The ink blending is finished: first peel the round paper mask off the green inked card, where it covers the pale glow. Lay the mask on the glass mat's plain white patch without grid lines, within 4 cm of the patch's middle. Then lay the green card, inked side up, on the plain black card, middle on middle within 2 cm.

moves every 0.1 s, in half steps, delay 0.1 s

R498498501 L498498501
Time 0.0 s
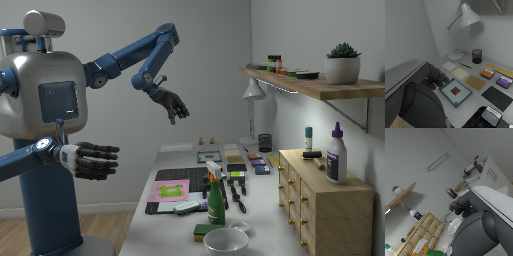C512 R425581545598513516517495402136t521485675i530648677m506649678r482650673l460647646e253605559 L478579697540591490462507408137t521515675i530352677m506351678r482350673l460353646e464472766

Li499500500m500502500
Li497500500m500527498r500515502l500503502
R496498499 Li494500500m501563479r501559491l502532509
Li493500499m502578446r502584458l509576494
L496496499m503556439r503572424l510587454
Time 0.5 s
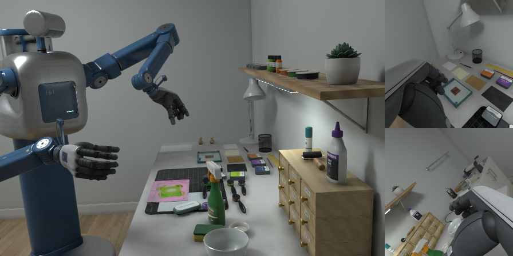C512 R425581545598513516517495402136t521485675i530648677m506649678r482650673l460647646e253605559 L478579697540591490462507408119t521516675i525352677m506399667r483391671l461373654e464472766

Lm502524456r501534433l506555433
Lm501505483r501506464l502516451
Lm500502491l501499481
Lm500500493r501499498
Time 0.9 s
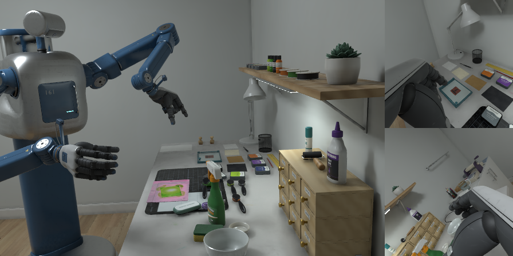C512 R425581545598513516517495402136t521485675i530648677m506649678r482650673l460647646e253605559 L478579697540591490462507408097t521516675i522357678m509438612r485443595l469446591e464471766

Rt510505502i500505498m500501500 L498498501r501500499l501500497
Rt552537501i502521490m500513498r500506498l500501499 Ll501500497
Rt582581481i505540476m500532493r498517494l496506496
Rt572616452i507548465m500549483r495541479l491514490 Ll500499498
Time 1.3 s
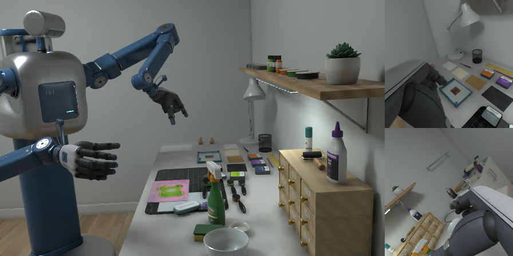C512 R425581545598513516517495402133t555503678i531658673m506657677r482653672l460646646e253605559 L478579697540591490462507408097t521516675i522357678m509438605r486443594l470446587e464472766

Rt515623433i506535472m501551472r494541476l485526478
Rt475588448i503517484m501534475r495534475l487524478
R498498501t473541476i502508492m501513488r498513489l492514486 Ll500500499
Rt488509497i499503497m500499501
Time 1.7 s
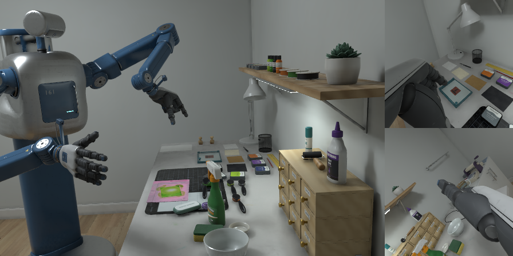C512 R425581545598513516517495402043t591640609i537695648m506714649r476700644l447668629e253605559 L478579697540591490462507408097t521516675i522357678m509438605r486443594l470445586e464472766

Rt496488511i491471521m499469521r500483514l499498501
Rt488468518i486420538m499395523r503428528l502468518
Rt472450515i489386529m502359474r508372495l514411510
Rt451443499i496414508m503389435r510379440l522393468
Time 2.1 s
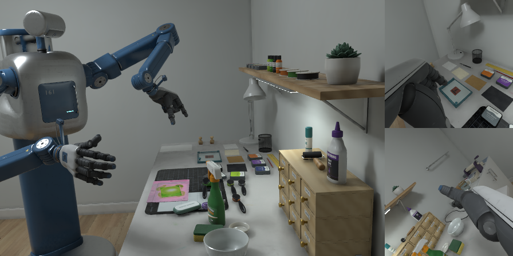C512 R425581545598513517517495402000t588622622i525641679m505641677r477654669l447650642e253605559 L478579697540591490462507408097t521516675i522357678m509438605r486443594l469445585e464472766

Rt446443495i501455496m504453436r507432426l518424442
Rt446443494i501488497l511475448
Rt453446490i499494498m500499493l504498478
R498498499t455447488i499495498m500500498r500500496l501501492
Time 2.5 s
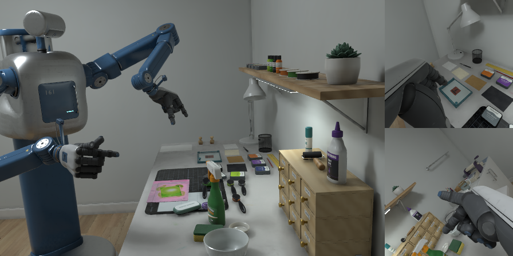C512 R425581545598513516517495402000t580620629i523576679m509562607r486557597l468554590e253605559 L478579697540591490462507408097t521516675i522357678m509438605r486443594l469445585e464472766

Rt454444486i499495498
Rt456446487i498495498 L495500503
Rt476442478i497497499 L493504504499498504500
Rt482451492i497502501 L488508507498496508500e499502502
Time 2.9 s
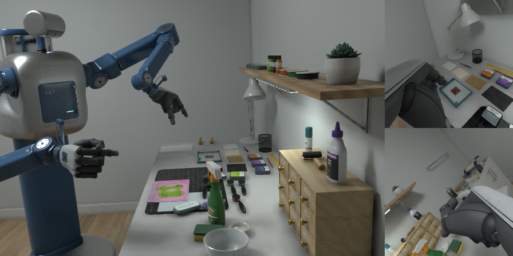C512 R425581545598513516517495402000t547591618i525564675m509562606r486557594l468555585e253605559 L477579697540591490462507408097t521516675i522357678m509438605r486443594l469445585e464472766

Rt491481500i495508503 L485512508497494510500e499500502
Rt491482501 L481516509497492512500e499500504
Rt491482500i494515505 L476518510496490515500e497504510
Rt491482501i494516504 L470522510495488519500e498504514
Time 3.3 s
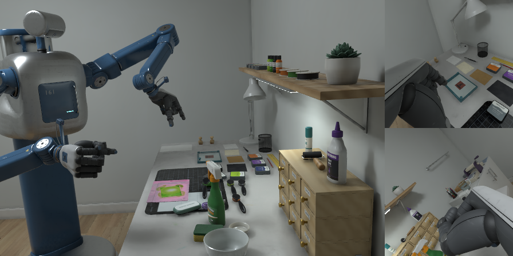C512 R425581545598513516517495402000t546582616i528549669m509562606r486557594l468555585e253605559 L474583699533594490466502406097t521516675i522357678m509438605r486443594l469445585e464472767

Ri493517505 L465524513494488521500e498506516
Rt492481502i492522508 L461528512491486525500e495506517
Ri491521508 L456528508489484526500e494510523
Rt492480503i491525510 L451528505488482528500e494510521
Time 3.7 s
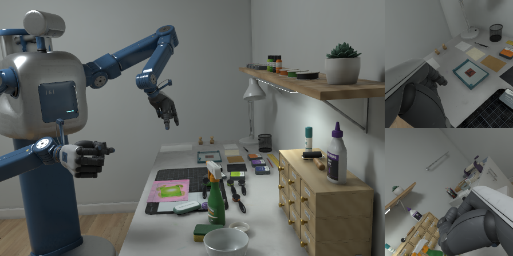C512 R425581545598513516517495402000t546583617i531539660m509562606r486557594l468555585e253605559 L466589701519597487476492403097t521516675i522357678m509438605r486443594l469445585e462474772

Ri490525510 L444526501487480532500e494512521
Rt492479504i489529513 L439524495484478535500e492514523
Rt496488501i492517506 L436522490482476534500e492518529
Rt498494498i493509503 L434518484482474536500e493520531
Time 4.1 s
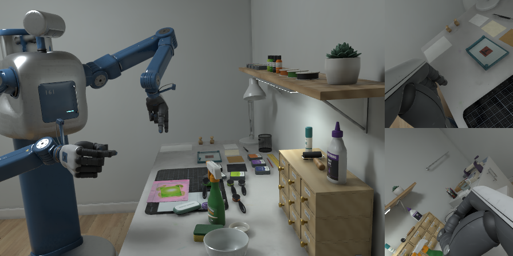C512 R425581545598513516517495402000t539564620i526565670m509562606r486557594l468555585e253605559 L454595700501598478494479402097t521516675i522357678m509438605r486443594l469445585e461476777

Rt497497497 L432512475479470538500e492522529
Rt497500497 L432506467477468539500e492524529
Rt497501498 L433500456474466541500e491528533
Rt497501498i495499499 L437494449472466540500e491530533
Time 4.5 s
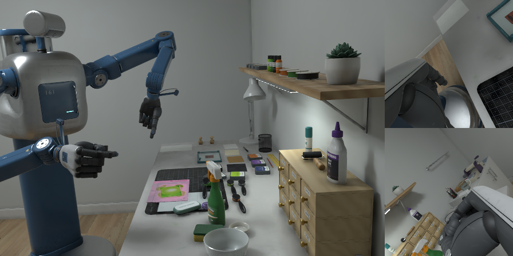C512 R425581545598513516517495402000t536560617i524573673m509562606r486557594l468555585e253605559 L439598693483591462523466409097t521516675i522357678m509438605r486443594l469445585e459480783

Rt496501498 L442486440472462540500e493536533
L450476434470460539500e491538531
Rt498501499 L462468427470458541500e492540535
Rt499501499 L473462424470456541500e492546535
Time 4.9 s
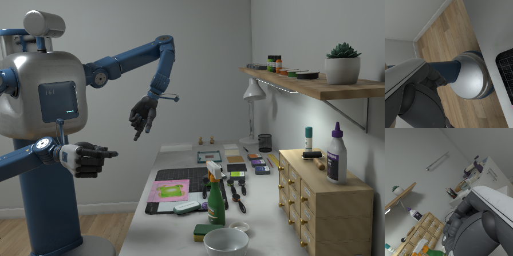C512 R425581545598513516517495402000t531561615i524573673m509562606r486557594l468555585e253605559 L428594679475576440557461427097t521516675i522357678m509438605r486443594l469445585e457486790

L485458421470452539500e491550531
L499454421471450538500e490550528
L514452421473450538500e493554531
L528450423473448538500e494556523
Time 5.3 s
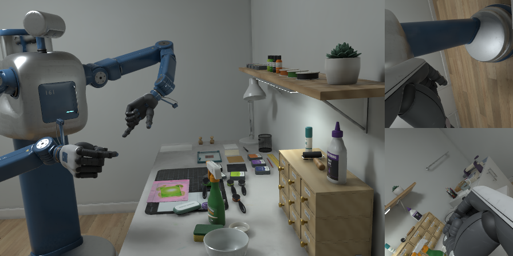C512 R425581545598513516517495402000t531562615i524573673m509562606r486557594l468555585e253605559 L427585662482556419586470460097t521516675i522357678m509438605r486443594l469445585e455493795

L541454428477448539500e495558524
Rt499501500 L554458434479446540500e494562521
L562462441481446538500e495562519
L570472449483446537500e495562517
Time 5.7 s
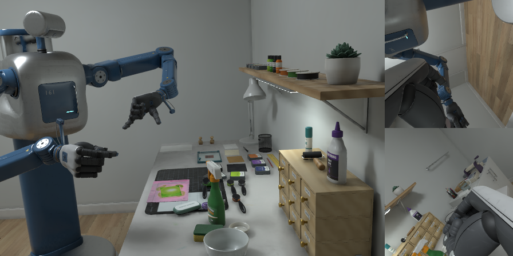C512 R425581545598513516517495402000t530562614i524573673m509562606r486557594l468555585e253605559 L438575646502542409600493499097t521516675i522357678m509438605r486443594l469445585e454502799

L576480457488448536500e498556514
L580492466492448537500
L580504473496450538500
L576514480497452539500
